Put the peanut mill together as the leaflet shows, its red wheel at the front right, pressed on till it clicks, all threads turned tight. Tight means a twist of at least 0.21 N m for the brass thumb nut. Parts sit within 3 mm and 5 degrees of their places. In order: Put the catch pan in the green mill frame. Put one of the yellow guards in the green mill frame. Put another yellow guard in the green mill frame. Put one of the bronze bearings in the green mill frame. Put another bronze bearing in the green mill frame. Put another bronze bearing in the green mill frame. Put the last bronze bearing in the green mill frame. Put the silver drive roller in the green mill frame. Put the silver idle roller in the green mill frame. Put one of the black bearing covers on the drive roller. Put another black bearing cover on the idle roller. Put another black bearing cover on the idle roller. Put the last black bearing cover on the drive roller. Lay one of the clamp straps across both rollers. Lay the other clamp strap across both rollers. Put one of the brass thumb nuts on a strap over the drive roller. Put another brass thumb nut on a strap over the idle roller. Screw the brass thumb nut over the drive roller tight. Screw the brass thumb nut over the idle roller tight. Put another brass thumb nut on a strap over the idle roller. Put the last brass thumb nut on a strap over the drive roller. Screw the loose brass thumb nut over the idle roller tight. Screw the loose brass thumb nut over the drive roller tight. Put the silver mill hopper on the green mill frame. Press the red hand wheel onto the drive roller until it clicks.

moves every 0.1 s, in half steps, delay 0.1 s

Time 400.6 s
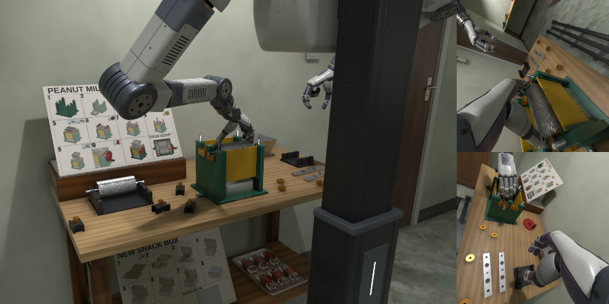C516 R586556598499600500400499504039t515520624i523573625m506573625r490541566l478539559e665467555 L507579542479593531415498447096t513516621i521388620m505388624r488394622l472396602e449527450

L498466501
L500454500
L502454499
L502460499
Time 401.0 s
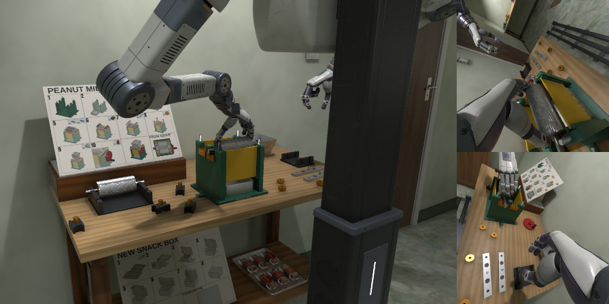C516 R586556598500600500400500504039t515520624i523573625m506573625r490541566l478539559e665467555 L507575542479593531415499448096t516516621i522388620m505388624r488394622l472396602e447526450

L502474499
hold
hold
hold
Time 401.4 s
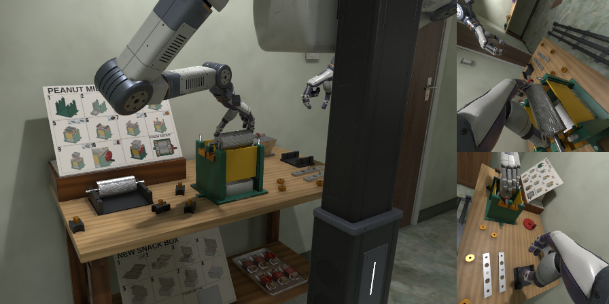C516 R586556598500600500400500504039t515520624i523573625m506573625r490541566l478539559e665467555 L507570542479593532415499448096t516516621i522388620m505388624r488394622l472396602e446525451

L501494497
hold
L504496498497502503500
L504502498
L504510498
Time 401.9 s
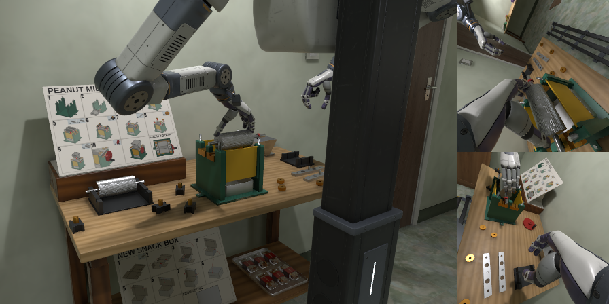C516 R586556598500600500400500504039t515520624i523573625m506573625r490541566l478539559e665467555 L507570542478593531414497449096t516516622i522388620m505388624r488394622l472396602e446525452

L502516499
L502518499
L501518497
L501518497
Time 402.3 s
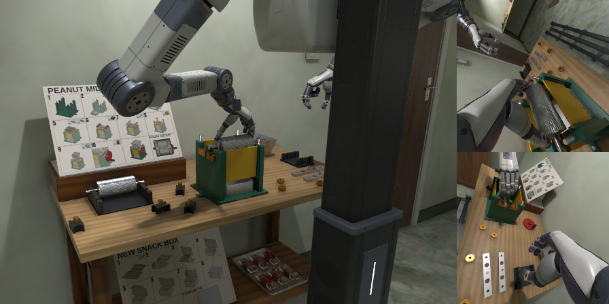C516 R586556598500600500400500504039t515520624i523573625m506573625r490541566l478539559e665467555 L507575542478593530414497448096t516516622i522388620m505388624r488394622l472396602e447526451

L502518499
L500518500
L502512499
L501504497
